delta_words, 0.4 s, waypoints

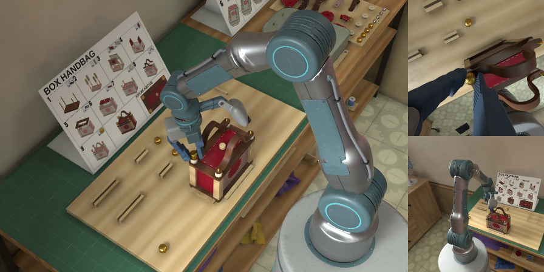R -18 1238 990, 16 99 4, 96 -17 22, 20. Camera 1404, 0 76 65, 100 0 0

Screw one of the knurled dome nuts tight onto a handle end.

R left 2 near 8 cw 52 close 20
